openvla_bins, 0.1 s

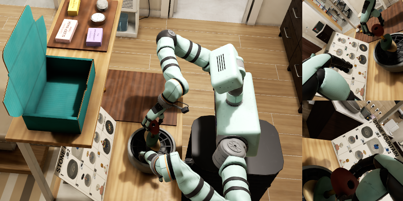R 9 102 1365, -4 63 78, -89 34 -32, 40, tips 13 13 104, 20 66 106, 6 64 105. L 3 232 1144, -5 63 78, 59 65 -49, 81, tips 13 10 103, 18 -89 104, 3 -90 105. Base. Camera 1345, 4 -63 -78

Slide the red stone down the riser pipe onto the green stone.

128 129 130 127 129 129 80 128 128 128 128 128 128 128 128 128 128 128 128 128 128 128 255 128 128 128 128 128 128 128 128 128 128 128 128
